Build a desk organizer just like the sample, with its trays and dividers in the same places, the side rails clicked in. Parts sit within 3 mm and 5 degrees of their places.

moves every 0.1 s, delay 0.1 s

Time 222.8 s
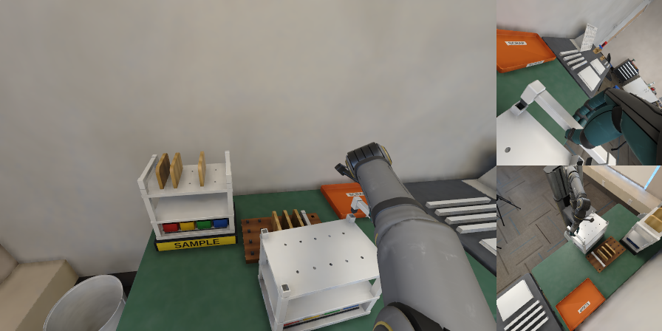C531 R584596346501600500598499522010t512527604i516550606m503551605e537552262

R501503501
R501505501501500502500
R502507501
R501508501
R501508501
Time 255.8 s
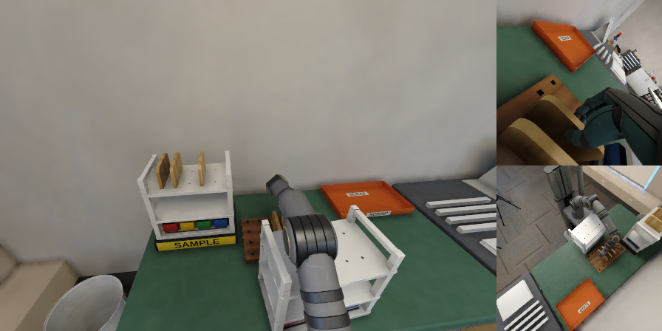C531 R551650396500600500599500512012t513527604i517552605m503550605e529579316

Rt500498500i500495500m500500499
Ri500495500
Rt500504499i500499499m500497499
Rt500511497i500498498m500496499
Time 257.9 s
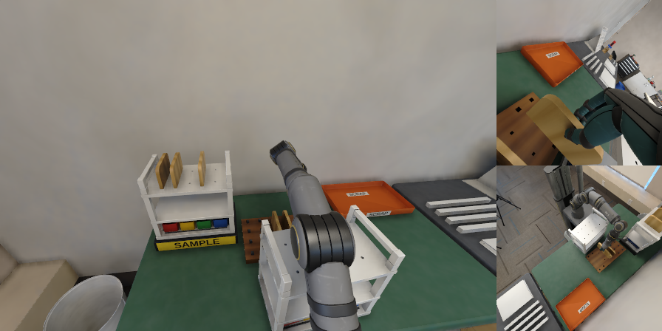C531 R552614392500600500599500515008t514527604i518548605m503548605e531569307

R508437460499498500500
R510448449499497500500
R511461440
R512478433500497500500
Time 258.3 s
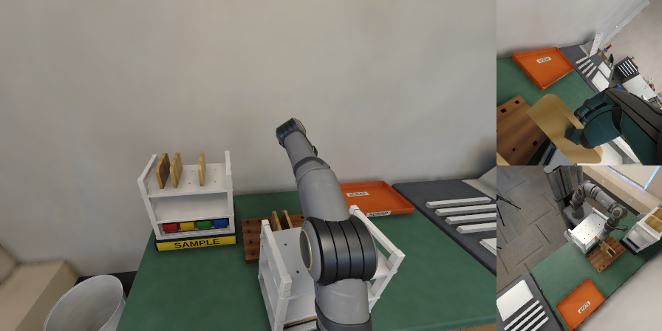C531 R554595382500600500598500517008t513527604i518548605m503548605e532562297

R513492428
R513505426500498500500
R513513426499498500500
R511517433
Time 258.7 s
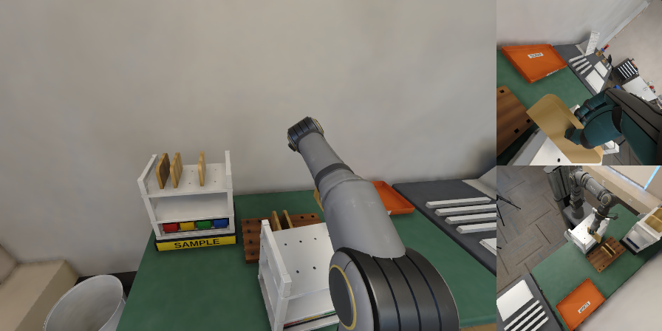C531 R558590362500600501598499520008t513527604i518548605m503548605e535553276

R509516443499498500500
R506512461
hold
hold
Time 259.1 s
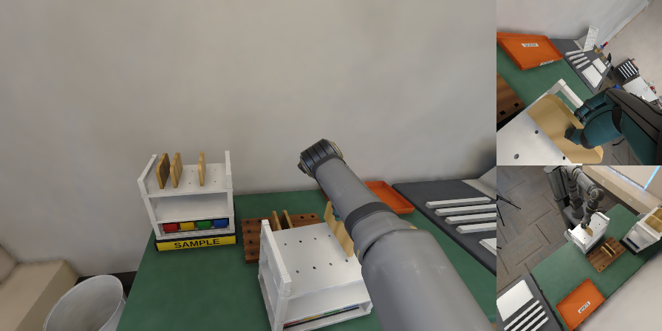C531 R561594344500600501598499522008t513527604i518548605m503548605e538552257

hold
hold
hold
hold
R501501501499499501500
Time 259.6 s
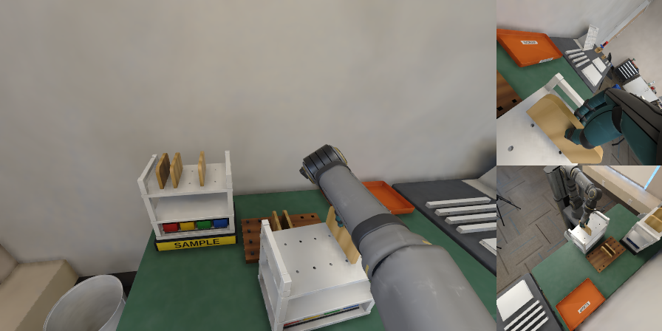C531 R561595341500600500597500522008t513527604i518548605m503548605e539553254

R502502501498498502500
R502503501497497502500i500497499
R502503501497497502500
R502505501497498502500
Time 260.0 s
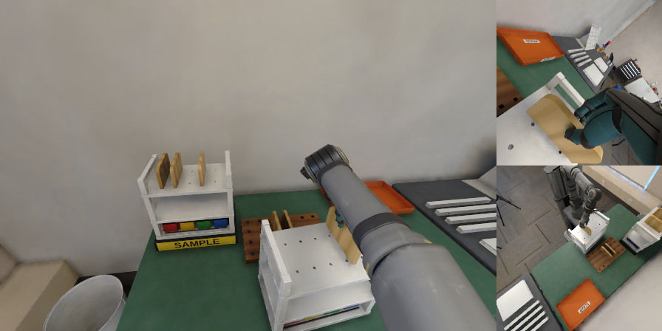C531 R561596341499600498597501524008t513527604i518548605m503548605e539553255

R501506501
R501508501498499501500
R501508500
R501508500
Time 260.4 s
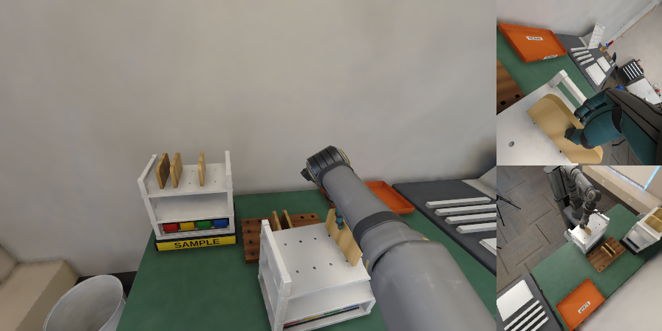C531 R561598341498600496597503526008t513527604i518548605m503548605e539553255

R501508500
R500508501
R500507501
R500505501
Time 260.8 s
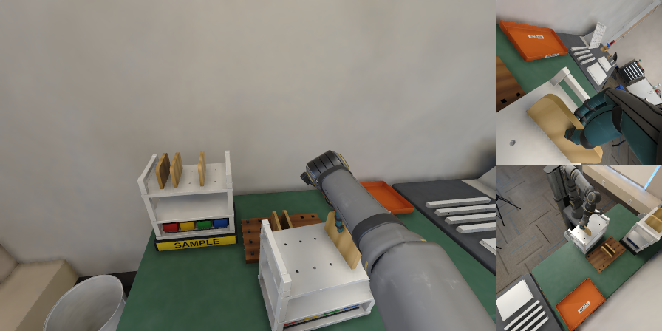C531 R562600341498600495596504526008t513527604i518548605m503548605e539553255

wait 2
Rt500506499
Rt500503499i500499500m500498499
Rt500500499i500501500m500501500
Rt500499500
Rt500498500i500502500m500502500
Rt500498500i500502500m500502500
Rt500497500i500504500m500504500
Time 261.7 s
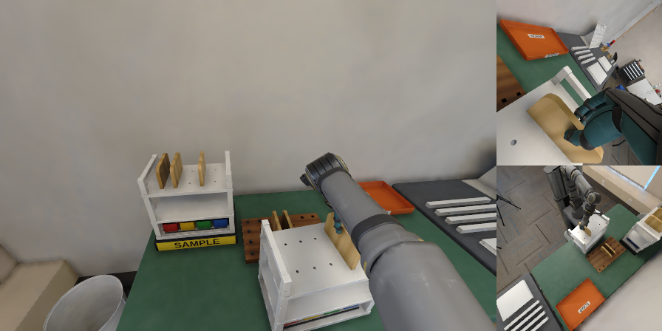C531 R561601341498600495596504526012t513525604i518550605m503549605e539553255

Rt500496500i500506500m500507500
Rt500497500
hold
Rm500502500
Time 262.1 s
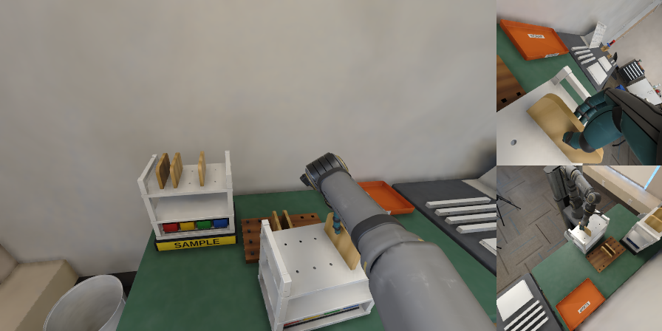C531 R561601341498600495596504526021t513522604i518556605m503556605e539553255

R500495501
R500487501
R496478505
R490471511501501500500
R481471521501502500500
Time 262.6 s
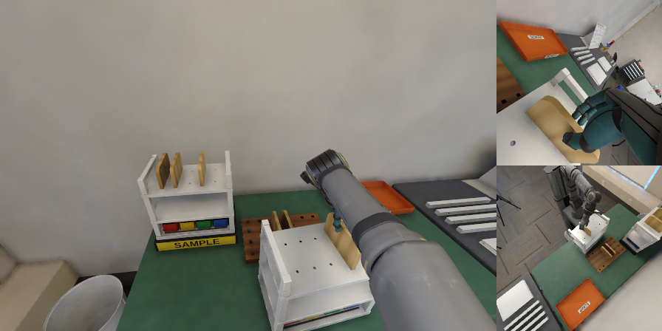C531 R561598341498600496597504526022t513521604i518556605m503557605e539553256

R471475531501504499500
R463482538501505499500
R457490542501505499500
R458496541502505499500
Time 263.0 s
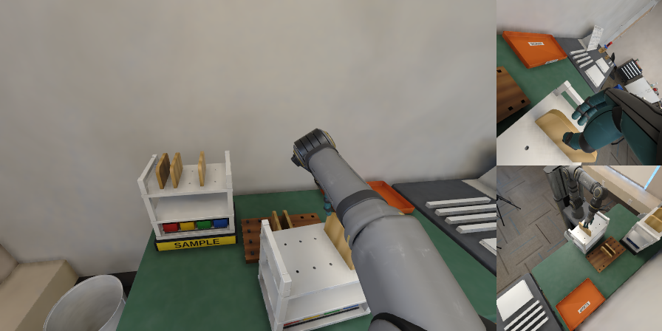C531 R554590348498600497597503523022t513521604i518556605m503557605e537552264

R461500537
R471501528502503500500
R482501517501502500500
hold
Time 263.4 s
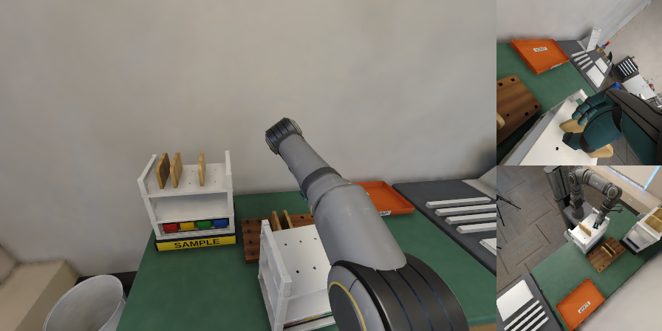C531 R543589359499600498598501519022t513521604i518556605m503557605e533554277

hold
hold
hold
B500498500
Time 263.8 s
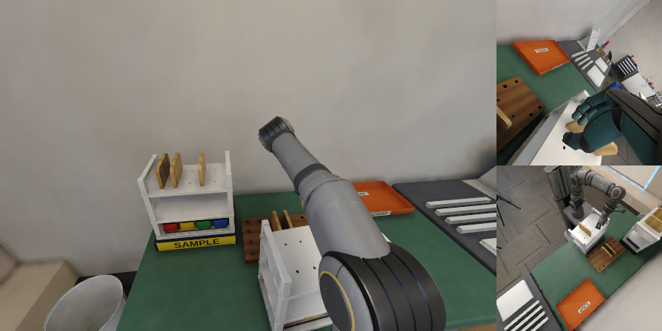C531 R540590361499600499598501518022t513521604i518556605m503557605e533554279

B500489500
B500474500
B499459499
B499449499
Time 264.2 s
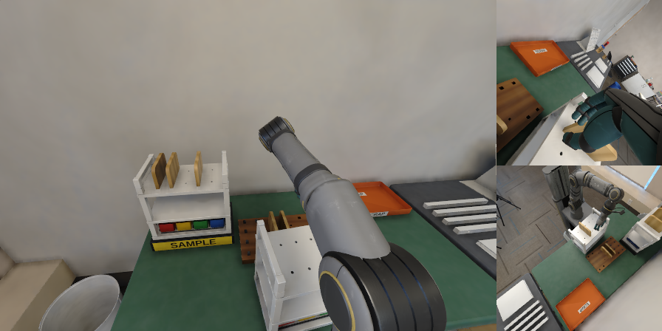C531 R545588360499600499598501518022t513521604i518556605m503557605e536553277

B499446499
B500452499
B500466499
B500484500
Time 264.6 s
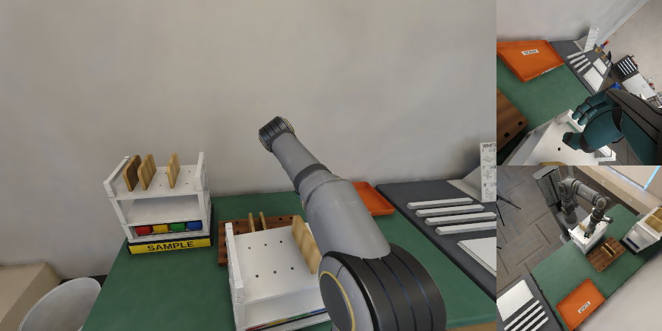C530 R544589360499600499598502518022t513521604i518556605m503557605e534553278

hold
hold
hold
hold
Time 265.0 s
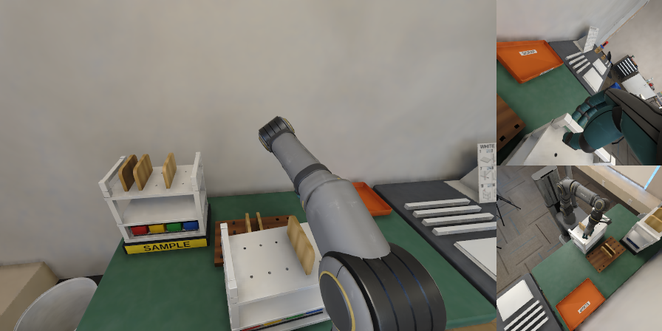C531 R541588359499600499599501517022t513521604i518556605m503557605e532552277

R493513509
R483527518500501500500
R474543528
R468552534500502500500
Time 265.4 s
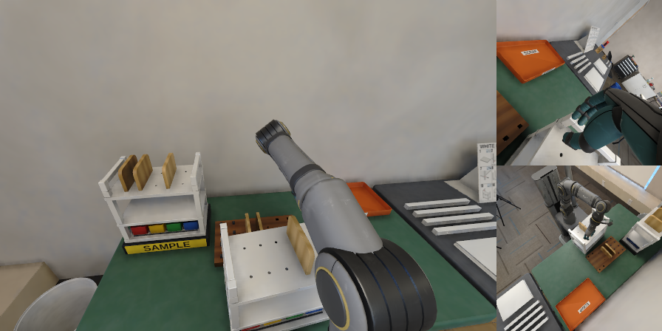C531 R538592362499600499599501516022t513521604i518556605m503557605e531553279

R466557537501502500500
R464559538501502500500
R464560538t499500500
R464561538501502500500
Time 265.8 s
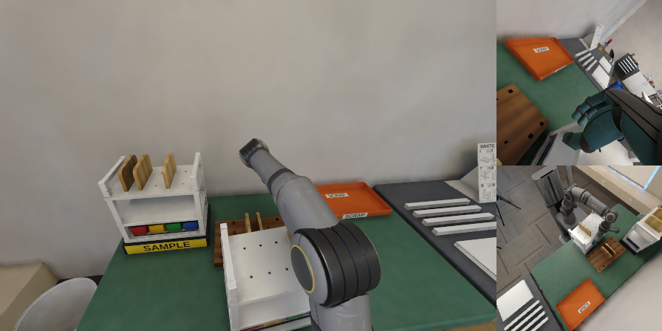C531 R528608373499600499599501514022t513521604i518556605m503557605e527558290

R464561538
R465560538501502500500
R468555534
R473547529501501500500
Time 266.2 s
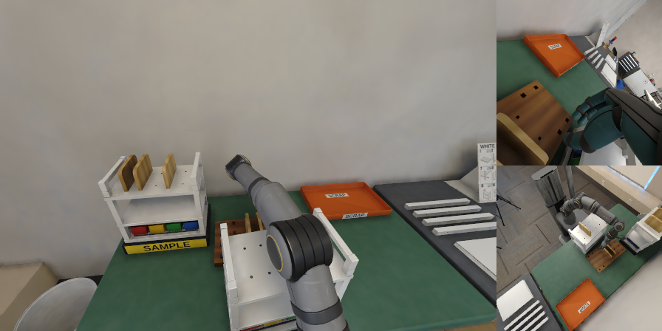C531 R518626384500600499599501512022t512521604i518556605m503557605e520568303

R482533519
hold
hold
R500502502
